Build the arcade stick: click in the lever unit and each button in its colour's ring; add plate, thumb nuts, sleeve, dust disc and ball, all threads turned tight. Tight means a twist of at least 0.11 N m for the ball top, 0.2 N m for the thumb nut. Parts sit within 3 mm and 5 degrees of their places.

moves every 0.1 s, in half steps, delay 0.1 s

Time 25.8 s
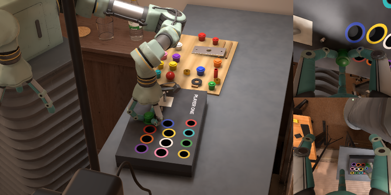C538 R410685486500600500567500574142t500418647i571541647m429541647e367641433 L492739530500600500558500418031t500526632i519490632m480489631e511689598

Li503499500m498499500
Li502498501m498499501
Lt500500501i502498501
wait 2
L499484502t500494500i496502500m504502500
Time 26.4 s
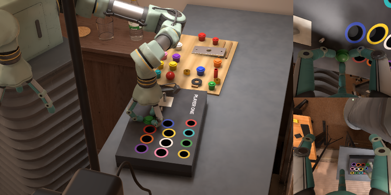C538 R410685486500600500567500574142t500418647i571541647m429541647e367641433 L492739530500600500558500418036t500527633i522487632m477487632e511689598

L500474500
L500472500i496502500m504502500
Lt500497500i496502500m504502500
Lt500497500i496502500m504502500
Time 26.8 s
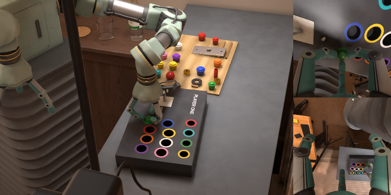C538 R410685486500600500567500574142t500418647i571541647m429541647e367641433 L492736530500600500558500418027t500521632i519489632m481489632e512687597

Lt500497500i496502500m504502500
Lt500497500i496502500m504502500
Lt500496500i496502500m504502500
L497500500t500496500i496503500m504502500
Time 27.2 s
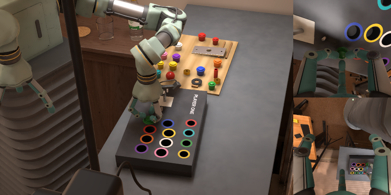C538 R410685486500600500567500574142t500418647i571541647m429541647e367641433 L492736530500600500558500418018t500517633i514492632m486492632e512687597

L497504500t500496500i496503500m504503500
L497512500t500496500i496503500m504503500
L499518502t500496500i496502500m504503500
L499528502t500495500i496502500m504502500
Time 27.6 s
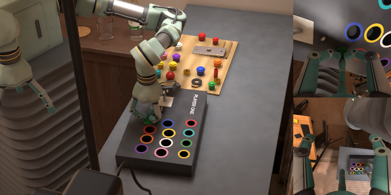C538 R410685486500600500567500574142t500418647i571541647m429541647e367641433 L492737530500600500558500418007t500512633i510495632m490495633e512687597

L499536502t500496500i496502500m504502500
L499536504t500496501i497502501m503502501
L498534506m503502501
hold
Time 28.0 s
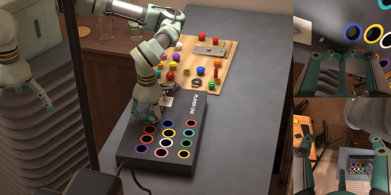C538 R409685486500600500567500574142t500418647i571541647m429541647e367641433 L492738529501600498558498418001t500509631i507495631m493496631e511688597

hold
L498512506t500506502i506498502m494497502
L497490508t500518503i515493502m485492502
L498472509t500529501i526487501m474485501
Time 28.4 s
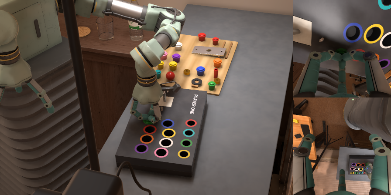C538 R409685486500600500567500574142t500418647i571541647m429541647e367641433 L492738529501600499558499418002t500509630i507495630m493496630e511688597

L502452514502498501500t500532503i528485501m472484501
L512436540500492500500t500514500i513492500m487492500
L522430573500486500500t500499500i501499501m499499501
L536438604500482500500t500493500
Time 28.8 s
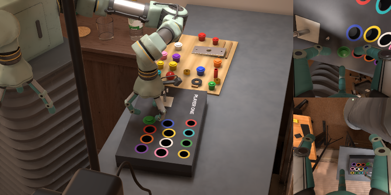C538 R410685486500600500567500574142t500418647i571541647m429541647e367641433 L493732532500600500559500419060t500539633i533482632m467481632e513685598

L545454625500478500500t500494500i496502501m504502501
L553472634500478500500
L554484640500476500500
L554494640502476501500
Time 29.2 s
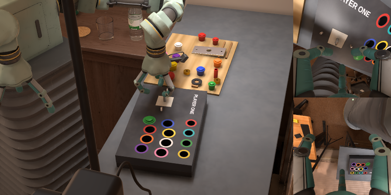C538 R410685486500600500567500574142t500418647i571541647m429541647e367641433 L501724551500600499568499427049t500532633i529484633m472483633e513678617

L553498639501476498500
L553502639501476498500
L553504639501476498500
L553508639500476500500
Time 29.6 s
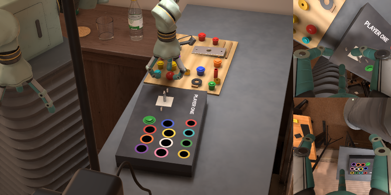C538 R410685486500600500567500574142t500418647i571541647m429541647e367641433 L510725574500600500577500436049t500532633i528484633m472484633e506673641

L553510639500474500500
L553512639500476500500
L553512639501476498500
L553514639501476498500
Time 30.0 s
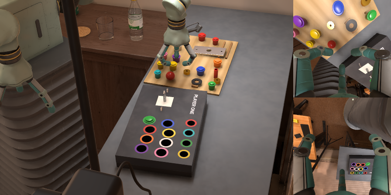C538 R410685486500600500567500574142t500418647i571541647m429541647e367641433 L518727596500600499585500447049t500532633i528484633m472484633e495664660

L553514639501476498500
L551514637500474500500
L554514637500476500500
L554514637500476500500
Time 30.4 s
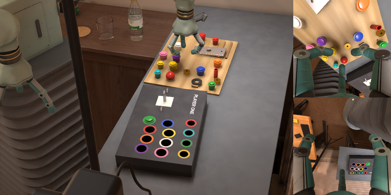C538 R410685486500600500567500574142t500418647i571541647m429541647e367641433 L527730617500600500591500459049t500532633i528484633m472484633e485655670

L554516637501476498500e471482521
L551516637501476498500
L551518637501476498500
L551518637501476498500
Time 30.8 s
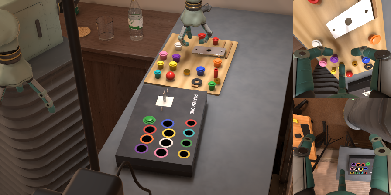C538 R410685486500600500567500574142t500418647i571541647m429541647e367641433 L536733639500600500596500472049t500532633i528484633m472484633e480650674

L551520637501476498500
L551522635501476498500
L548524625501478498500
L537526599501482498500
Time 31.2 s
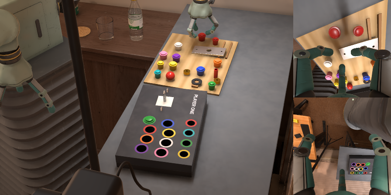C538 R410685486500600500567500574142t500418647i571541647m429541647e367641433 L545737661500600500599500485049t500532633i528484633m472484633e480651675

L523526568501488498500
L512518537
L503510515
hold
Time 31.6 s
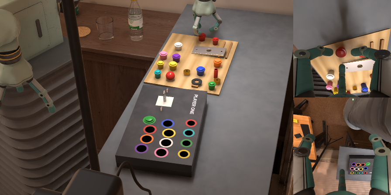C538 R410685486500600500567500574142t500418647i571541647m429541647e367641433 L549741672500600500600500491049t500532633i528484633m472484633e483655672

hold
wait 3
L497498498
L495496496
hold
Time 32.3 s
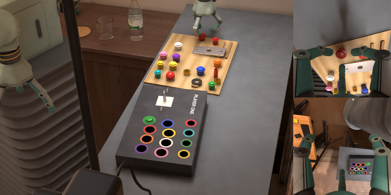C538 R410685486500600500567500574142t500418647i571541647m429541647e367641433 L549741672500600500600500491049t500532633i528484633m472484633e483655672

hold
hold
hold
L490514497t500497499i496502499m504503499
L484528498
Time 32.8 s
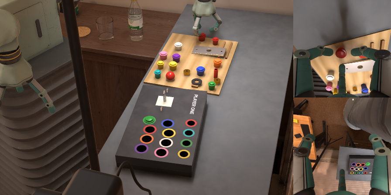C538 R410685486500600500567500574142t500418647i571541647m429541647e367641433 L549741672500600500600500491049t500532633i528484633m472484633e483655672

L482538497
L488536499t500498500i496502500m504502500
L494526498i496502500m504502500
L496518499t500502501i496502500m504502500
